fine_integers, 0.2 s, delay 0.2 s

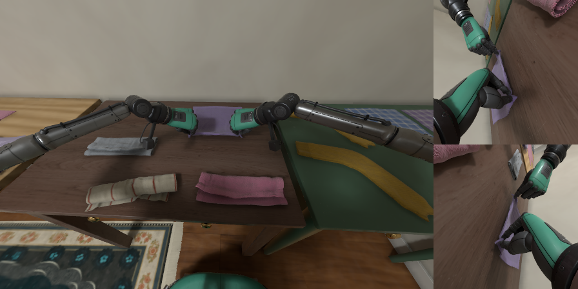R 628 -57 812, 50 -3 -87, 7 100 0, 0, tips 14 38 125, 16 53 126, 7 45 63, -10 43 56, -22 42 51. L 625 133 813, 50 2 -87, -10 99 -4, 0, tips 16 -37 126, 18 -53 126, 7 -45 63, -10 -43 56, -22 -42 51. Base. Head 3 32. Camera 196 5 1192, 69 4 -72, 5 -100 -1
62832,-5657,81180,966,26164,-193,0,1368,3768,12479,1635,5279,12598,664,4475,6279,-967,4307,5559,-2198,4194,5073,62483,13339,81264,-1386,26139,-160,0,1561,-3744,12550,1830,-5277,12603,655,-4489,6253,-1005,-4258,5577,-2180,-4152,5076,0,0,0,518,5575

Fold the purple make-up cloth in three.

57513,-5625,83005,773,27796,-98,0,1594,5162,11988,1933,3694,12001,664,4457,6345,-979,4262,5570,-2166,4195,5070,57346,13527,82991,-928,27691,-278,0,1630,-5340,12035,1920,-3803,12130,657,-4416,6310,-1056,-4217,5624,-2124,-4125,5095,-2,-6,-1,517,5575
